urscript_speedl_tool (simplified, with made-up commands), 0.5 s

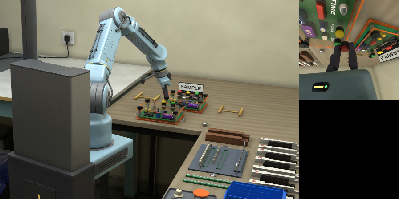R 99 671 2284, 26 96 6, -22 -1 98, 21. Base. Camera 775, 1 30 96, 100 -4 0

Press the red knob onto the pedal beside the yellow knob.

speedl(in_tool([0.096, 0.024, 0.013, 0.00, 0.00, 0.00]), a=5)
rq_move(255)
set_base([0.000, 0.000, 0.000])
